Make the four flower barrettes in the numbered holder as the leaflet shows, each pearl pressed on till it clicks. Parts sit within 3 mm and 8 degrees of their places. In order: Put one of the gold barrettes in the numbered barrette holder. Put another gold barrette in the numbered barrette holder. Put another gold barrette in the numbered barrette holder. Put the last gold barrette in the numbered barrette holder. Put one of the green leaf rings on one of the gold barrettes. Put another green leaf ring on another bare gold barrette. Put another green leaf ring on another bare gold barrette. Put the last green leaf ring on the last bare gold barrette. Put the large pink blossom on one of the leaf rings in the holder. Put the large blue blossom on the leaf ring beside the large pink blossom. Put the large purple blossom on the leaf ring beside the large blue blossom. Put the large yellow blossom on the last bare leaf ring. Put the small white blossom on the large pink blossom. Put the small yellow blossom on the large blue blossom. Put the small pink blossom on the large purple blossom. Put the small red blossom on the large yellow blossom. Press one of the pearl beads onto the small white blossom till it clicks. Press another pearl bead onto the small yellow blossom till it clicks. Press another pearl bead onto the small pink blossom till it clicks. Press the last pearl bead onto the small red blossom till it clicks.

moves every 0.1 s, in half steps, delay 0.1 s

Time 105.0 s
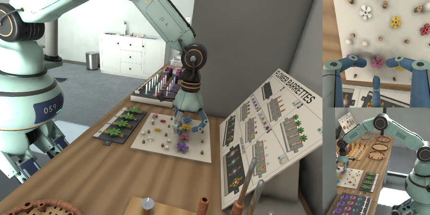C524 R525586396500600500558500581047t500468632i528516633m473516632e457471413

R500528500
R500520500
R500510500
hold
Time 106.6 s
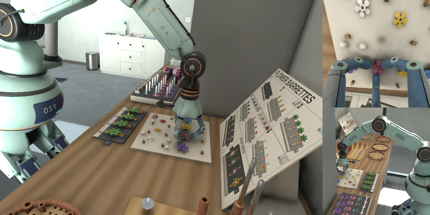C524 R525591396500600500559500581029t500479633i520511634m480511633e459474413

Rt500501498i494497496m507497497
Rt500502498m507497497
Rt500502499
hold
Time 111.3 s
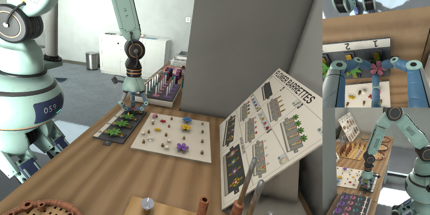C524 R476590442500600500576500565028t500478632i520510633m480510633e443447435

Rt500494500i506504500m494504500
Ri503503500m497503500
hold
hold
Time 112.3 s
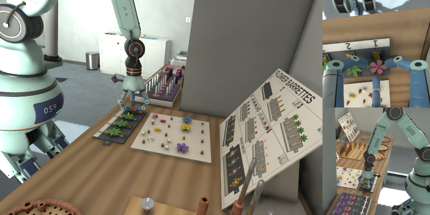C524 R475588442500600500576500565042t500471633i525515633m475515633e442446435

R547448489500504500500t500497500i502501500m498501500
R582462480500508500500
R609482475500510500500i502501500m498501500
R623494473499510502500
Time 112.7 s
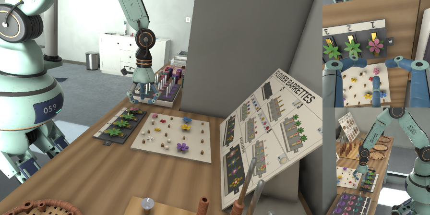C524 R488579439500600500579500562046t500469633i526515633m474515633e439443434

R625498472500510500500
R623502471499510498500
R620504469499510498500
R609510475499510498500
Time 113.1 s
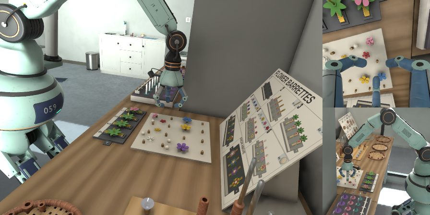C524 R515579432499600500583501556047t500468633i527516633m473516633e450455431

R592516480499510498500
R561520487
R531520493
R513514496
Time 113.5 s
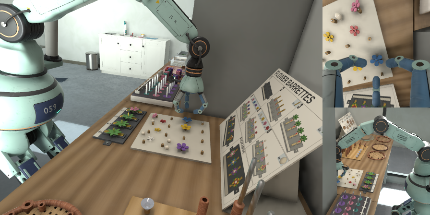C524 R532582429499600500586501551047t500468633i527516633m473516633e460470430

R504508499
hold
hold
hold
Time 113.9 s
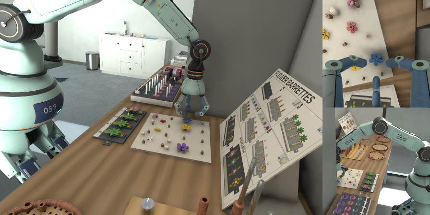C524 R533584428500600500586500551047t500468633i527516633m473516633e461473429

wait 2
R500508500500504500500
R500518500500506500500
R500526500500504500500
R499530498500502500500
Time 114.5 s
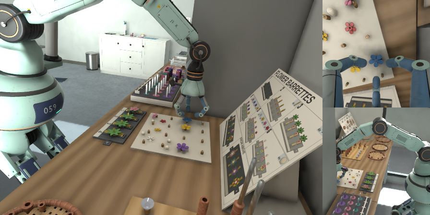C524 R533586428500600500587500549047t500468633i527516633m473516633e461474429

R499528498500502500500
R500520500
R500510500
hold
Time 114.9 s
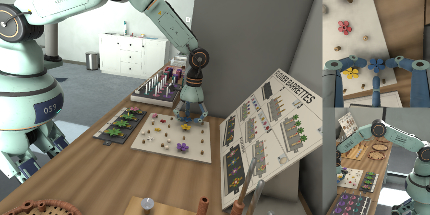C524 R533591428500600500588500548047t500468633i527516633m473516633e463477429

R500500500
Rt500504500i496497500m505497500
hold
Ri496497500
Rt500506500i495498500m505497500
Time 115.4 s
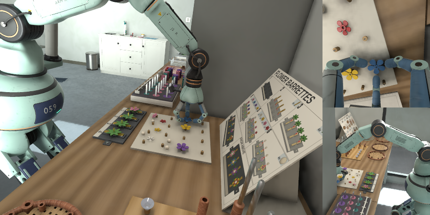C524 R533592428500600500588500548041t500471633i525514633m476514633e463477429

Ri495498500m505497500
Rt500505500i495498500
Rt500503500i496497500m505497500
Rt500499499i499499499m501499499
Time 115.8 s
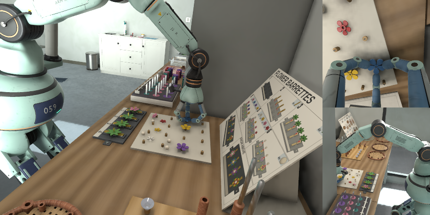C524 R533592428500600500588500548030t500476633i520512633m481511633e463477429

Rt500501498i497497497m504498497
Rt500502497i495497496m505497496
Rt500503498
Ri495497498m505497498
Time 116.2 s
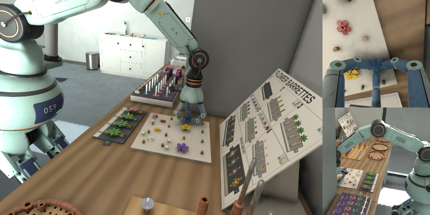C524 R533592428500600500588500548028t500476632i519511632m482510632e463477429

Rt500503499
hold
hold
R500490500
R498476501
